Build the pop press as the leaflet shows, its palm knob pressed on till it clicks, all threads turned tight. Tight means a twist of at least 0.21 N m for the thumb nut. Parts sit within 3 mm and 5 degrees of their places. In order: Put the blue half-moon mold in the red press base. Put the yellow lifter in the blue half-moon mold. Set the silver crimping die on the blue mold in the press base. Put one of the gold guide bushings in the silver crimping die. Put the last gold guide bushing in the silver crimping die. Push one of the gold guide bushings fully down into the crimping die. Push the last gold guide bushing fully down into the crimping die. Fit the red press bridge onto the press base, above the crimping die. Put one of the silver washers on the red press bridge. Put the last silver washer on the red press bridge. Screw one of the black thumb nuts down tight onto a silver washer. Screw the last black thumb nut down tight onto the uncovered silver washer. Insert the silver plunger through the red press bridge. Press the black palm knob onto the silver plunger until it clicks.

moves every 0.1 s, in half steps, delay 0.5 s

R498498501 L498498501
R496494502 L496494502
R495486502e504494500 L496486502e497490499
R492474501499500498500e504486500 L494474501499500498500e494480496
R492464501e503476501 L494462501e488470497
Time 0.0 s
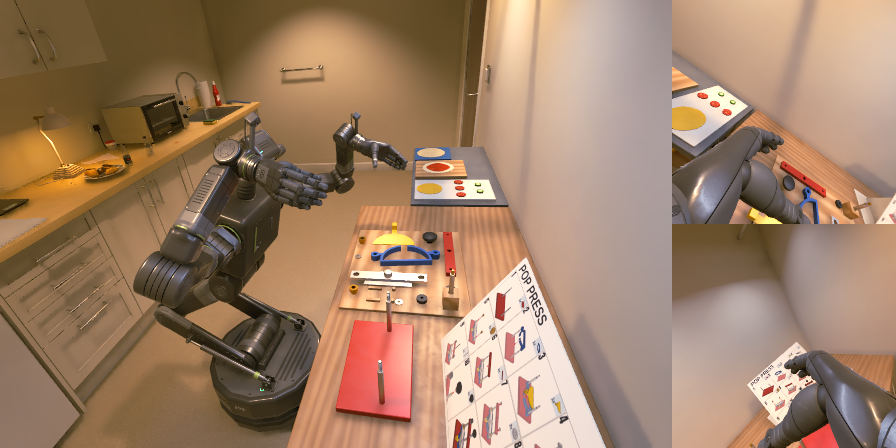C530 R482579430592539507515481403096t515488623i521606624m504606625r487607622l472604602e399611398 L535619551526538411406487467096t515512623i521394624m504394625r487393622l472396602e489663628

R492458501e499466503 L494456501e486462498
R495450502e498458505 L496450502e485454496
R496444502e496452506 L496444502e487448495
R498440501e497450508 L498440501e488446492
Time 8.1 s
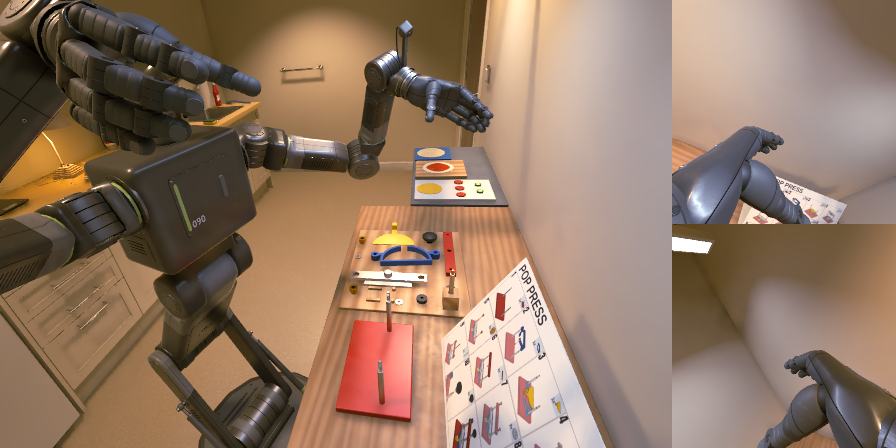C530 R478511320591539489496482402096t515488623i521606624m504606625r487607622l472604602e387547312 L554551428508538408402487486096t515512623i521394624m504394625r487393622l472396602e509596508

Li501500500m501500500r500524499l501512505
Li502500500m502500500r501557481l505543504
Li502500500r502559455l507562480
Lr502536452l505549456
Lr501510469l502520460
Ll500501478
Lr501500498l501500494
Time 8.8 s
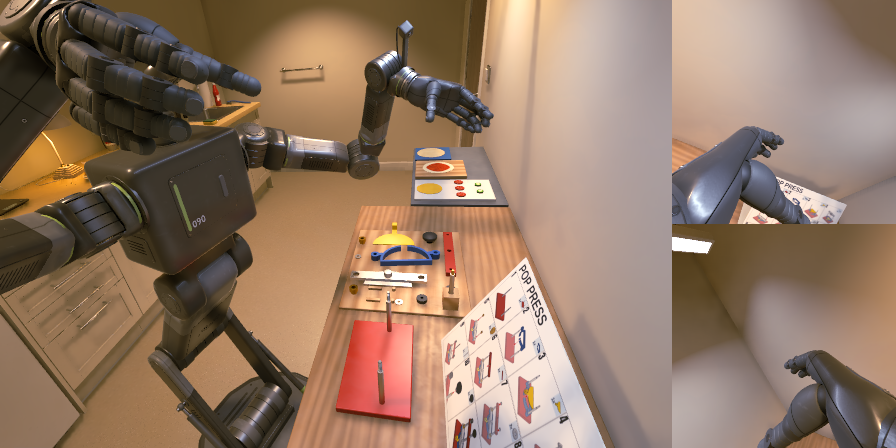C530 R478511320591539489496482402096t515488623i521606624m504606625r487607622l472604602e387547312 L554551428508538408402487486096t515512623i522395624m505394625r487411622l473404606e509596508

L496500506502502500500t500496501i500507501m500504500r501499495l501499495
L493506518506510500500t500491501i500512501m500509500
L493518532510518500500t500489501i501514501m500512500
L490534544516526499500t500487500i501512500m500512500
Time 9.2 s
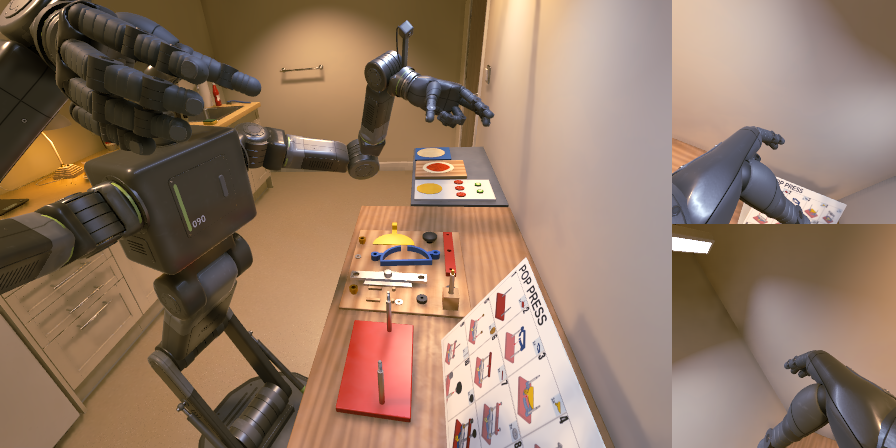C530 R478511320591539489496482402096t515488623i521606624m504606625r487607622l472604602e387547312 L554551428508538408402487486096t515512623i523394624m506394625r489460572l478462566e509596508

L490548548518530497500t500488500i500511500m500512500
L488558550520534497500t500488500i500511500m500512500
L488560546520534497500t500487500i500511500m500512500
L488562544522534495500t500488500i500512500m500512500
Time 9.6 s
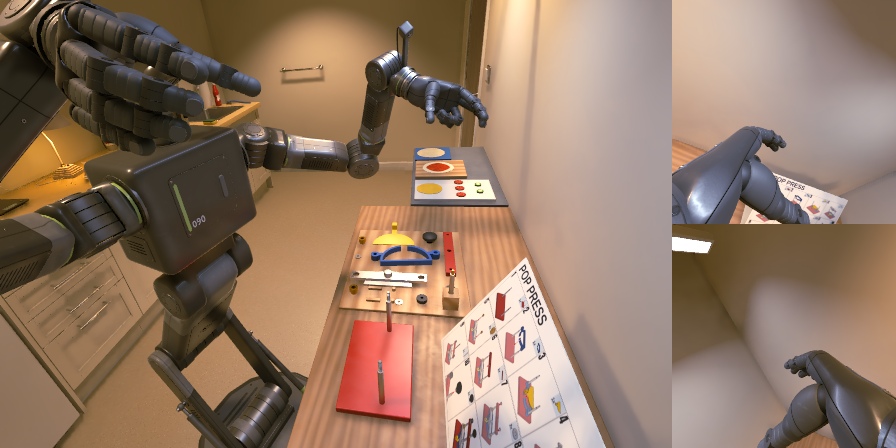C530 R478511320591539489496482402096t515488623i521606624m504606625r487607622l472604602e387547312 L553552430504541409401487490088t515506624i523405626m506400625r490459566l479461560e508596509

L488562542522534493500t500490500i500512500m500512500
L488564544522536493500t500491500i500506500m500511500
L488564542520536491500t500492500i500504500m501505500
L490564542518534491500t500497500m501503500
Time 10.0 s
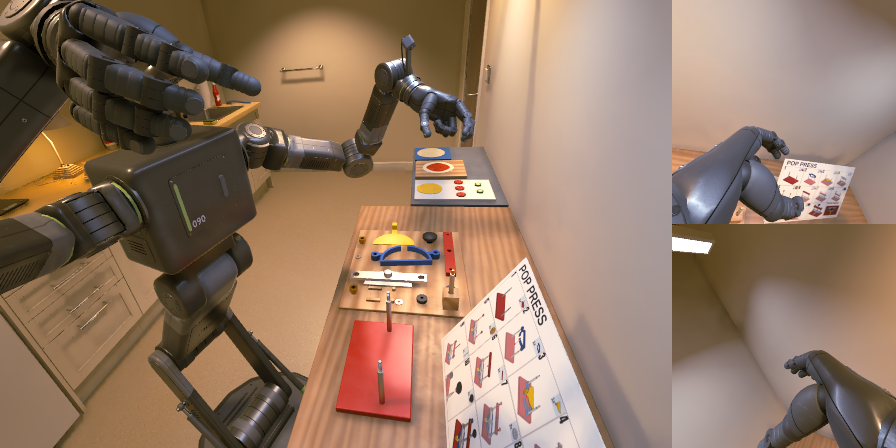C530 R478511320591539489496481402096t515488623i521606624m504606625r487607622l472604602e387547312 L551562439487552415401489509058t515490624i524419626m506416625r490459566l479461559e504599517

L489566538518534489500t500501500m500501500
L489564538518534489500t501492498i499505498m500506498r500500499l500500499
L489566538519536487500t500498500i500500499m500501500r500501500l500501500
L489566536519534485500i500499500
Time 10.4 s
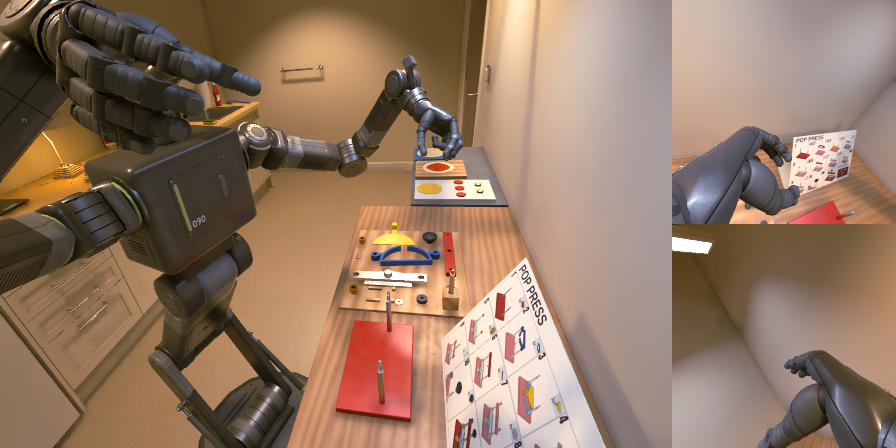C530 R478511320591539489496482402096t515488623i521606624m504606625r487607622l472604602e387547312 L548576448471564429405490530032t515477624i524431626m506431625r490459566l479461559e500601524

L487570536517534485500l500500501
L487568534515534485500
L487568534515536485500
L489568534515534483500
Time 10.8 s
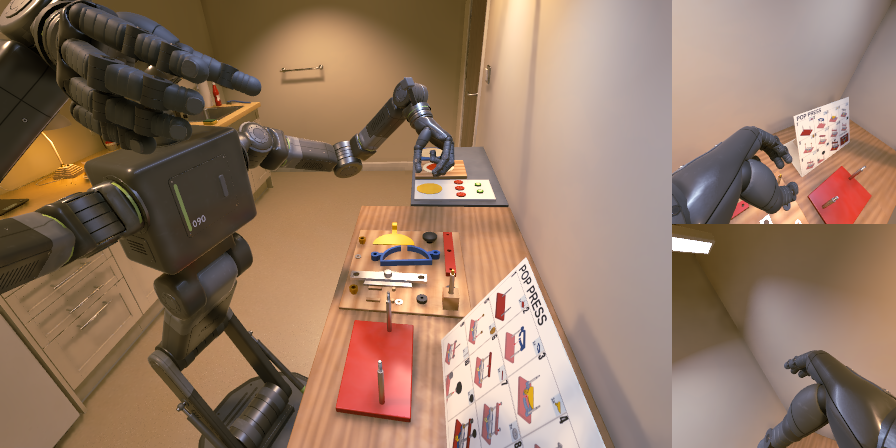C530 R478511320591539489496481402096t515488623i521606624m504606625r487607622l472604602e387547312 L546589456461574446414492550022t516472624i523435625m506435624r491459566l479461559e496603529

L487570532513534480500
L487570532511534480500
L487570530511534480500
L489570528509534480500
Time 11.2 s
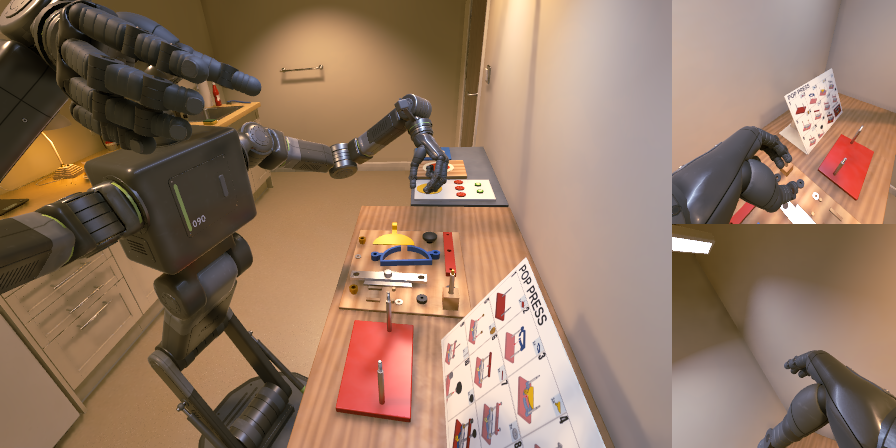C530 R478511320591539489496481402096t515488623i521606624m504606625r487607622l472604602e387547312 L544604464459583464428494569026t515473624i524433625m507433625r491460566l479461560e493606532

L487574528509534480500
L487574526507534478500
L487574526507536478500
L489574524505536478500
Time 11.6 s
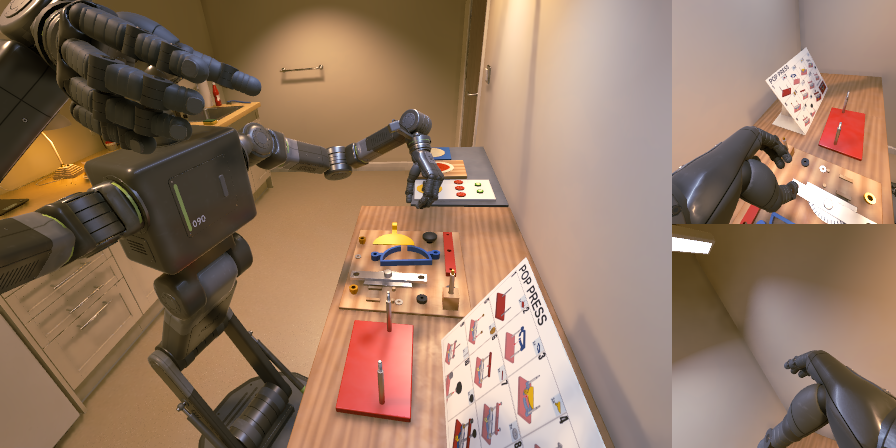C530 R478511320591539489496481402096t515488623i521606624m504606625r487607622l472604602e387547312 L542618471463591480445496583026t515474624i524433625m507433625r491460566l479461560e488608535

L489576522503534478500
L489576520501534478500
L489578518501534478500
L491576514501534480500
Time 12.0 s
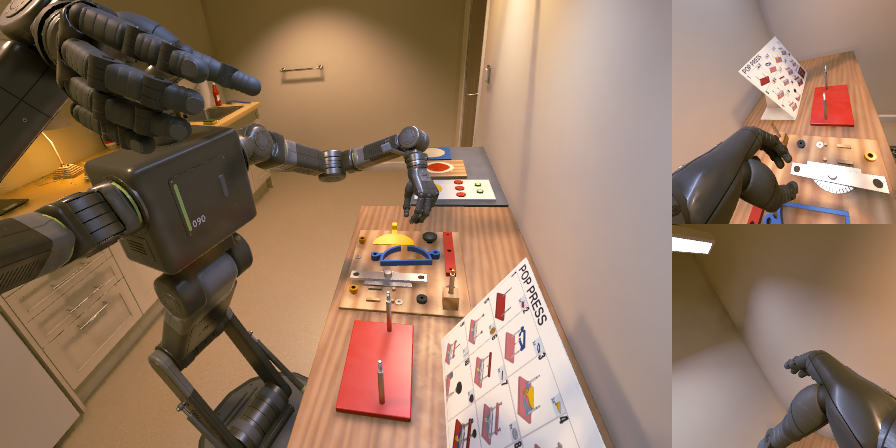C530 R478511320591539489496481402096t515488623i521606624m504606625r487607622l472604602e387547312 L540633477473596493465497594026t515474624i524433625m507433625r491460566l479461560e484611538

L494574508499530480500
L496566504499524484500
L496552502498516490500
L498528502
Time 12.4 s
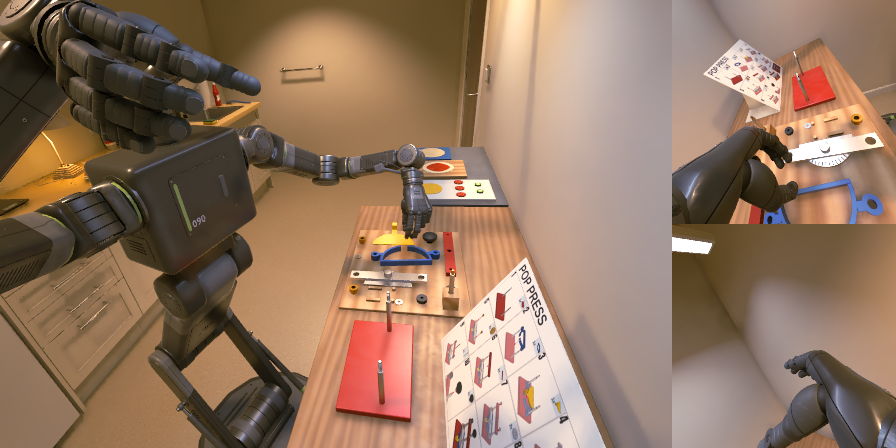C530 R478511320591539489496481402096t515488623i521606624m504606625r487607622l472604602e387547312 L539649482487599499488499599026t515474624i524433625m507433625r491460566l479461560e479615539

L498508500500502498500
hold
hold
hold
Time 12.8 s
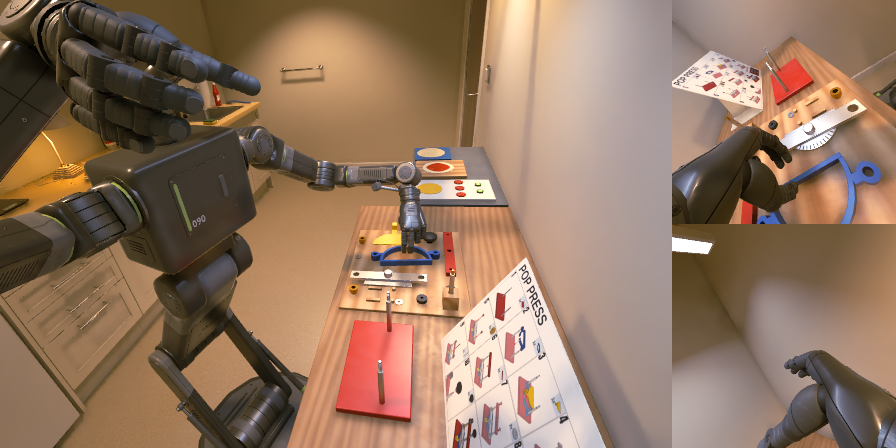C530 R478511320591539489496481402096t515488623i521606624m504606625r487607622l472604602e387547312 L538663484499600500507500600026t515474624i524433625m507433625r491460566l479461560e475620539

hold
hold
L498496498
hold
hold
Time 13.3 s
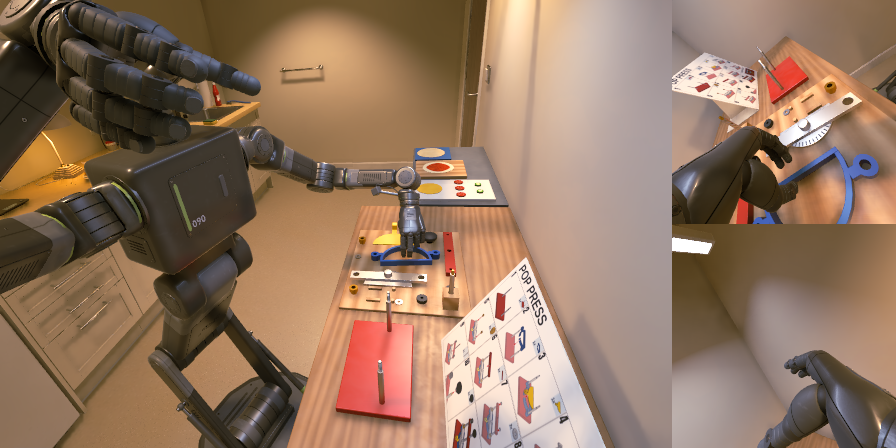C530 R478511320591539489496481402096t515488623i521606624m504606625r487607622l472604602e387547312 L538666484500600500509500600026t515474624i524433625m507433625r491460566l479461560e474621538

hold
L500522496500502500500
L500542494
L498548494
L500536498
L498522498
hold
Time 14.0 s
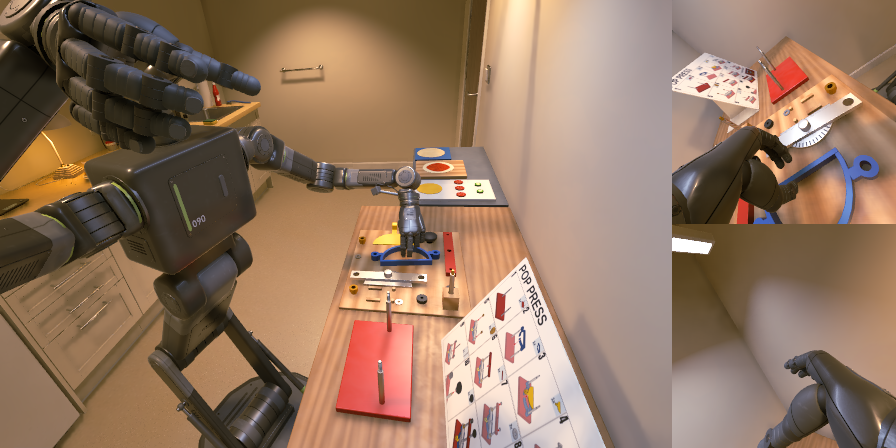C530 R478511320591539489496481402096t515488623i521606624m504606625r487607622l472604602e387547312 L538666484500600500509500600026t515474624i524433625m507433625r491460566l479461560e474621538

hold
hold
Lt500496500i500502500m500503500
Lt500494500i500504500m500505500
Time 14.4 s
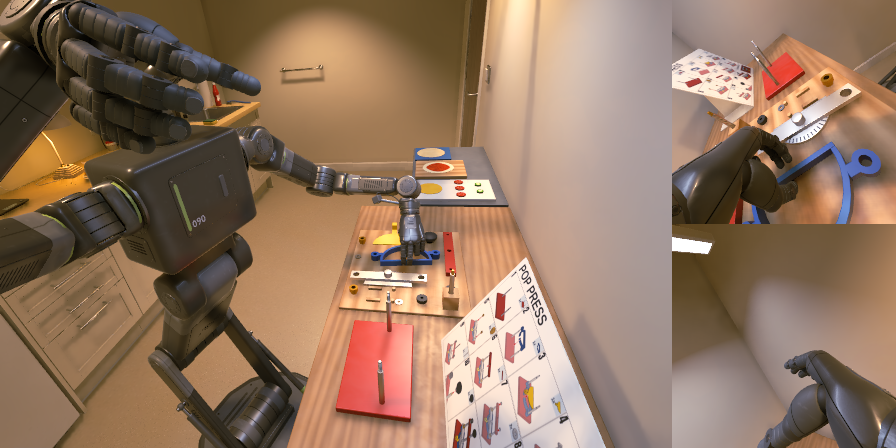C530 R478511320591539489496481402096t515488623i521606624m504606625r487607622l472604602e387547312 L538674483500600500510500600026t515474624i524433625m507433625r491460566l479461560e474624536

Li500504500m500505500
Lt500495500i500504500m500505500
Lt500496500i500505500m500505500
Lt500496500m500505500
Lt500495500i500505500m500506500
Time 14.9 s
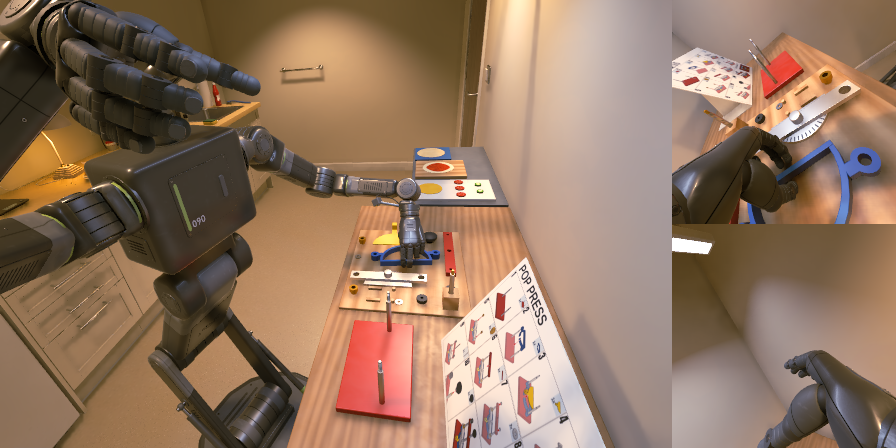C530 R478511320591539489496481402096t515488623i521606624m504606625r487607622l472604602e387547312 L538675483500600500510500600024t515473624i524433625m507434625r491460566l479461560e473624535

Lt499495500i500505500m500506500
L500498500t499500500i500505500m500501500
Lt500500499i500505500
Lt502479492i498508497m499511495r500499499l500500499
